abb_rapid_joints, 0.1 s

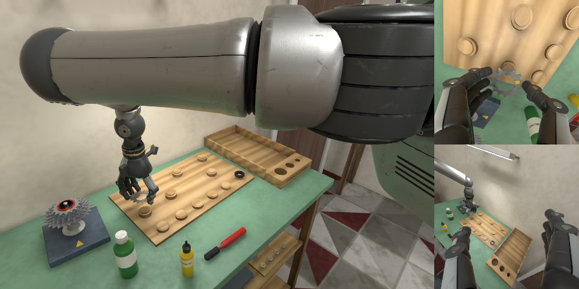R joints 41 52 -4 133 -66 2 165, 513 -112 537, 51 81 -28, 85 -43 31, 126, tips 0 -75 145, 23 74 147, 0 74 147, -23 74 147. L joints 86 61 -113 80 -63 2 155, 519 480 89, 1 0 -100, -70 -71 -1, 57, tips 0 37 145, 23 -33 146, 0 -38 147, -23 -33 146. Torso joints 854. Base. Camera -116 427 603, 84 -24 -49, -27 -96 2
T_ROB_R: MoveAbsJ [41.3,52.0,-4.5,133.2,-65.9,1.8,165.2], vmax, fine, tool0;
T_ROB_R: g_MoveTo 126.1;
T_ROB_R: Set_thumb [0.0,-75.3,145.1];
T_ROB_R: Set_index [23.0,73.6,146.7];
T_ROB_R: Set_middle [0.0,73.6,146.7];
T_ROB_R: Set_ring [-23.0,73.6,146.7];
T_ROB_L: MoveAbsJ [86.1,61.0,-112.7,79.7,-63.4,2.3,155.1], vmax, fine, tool0;
T_ROB_L: g_MoveTo 57.3;
T_ROB_L: Set_thumb [0.0,37.2,145.0];
T_ROB_L: Set_index [23.0,-33.5,145.9];
T_ROB_L: Set_middle [0.0,-37.8,146.8];
T_ROB_L: Set_ring [-23.0,-33.3,146.0];
Set_torso [854.3];
Set_base [0.0,0.0,0.0];

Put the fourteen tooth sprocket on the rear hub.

T_ROB_R: MoveAbsJ [41.4,52.0,-4.5,133.2,-65.9,1.8,165.2], vmax, fine, tool0;
T_ROB_L: MoveAbsJ [91.7,64.9,-112.2,80.9,-69.2,3.6,144.4], vmax, fine, tool0;
T_ROB_L: g_MoveTo 42.5;
T_ROB_L: Set_thumb [0.0,34.3,144.0];
T_ROB_L: Set_index [23.0,-33.4,146.0];
T_ROB_L: Set_middle [0.0,-32.6,145.6];
T_ROB_L: Set_ring [-23.0,-33.7,145.6];
Set_base [0.1,0.0,0.0];
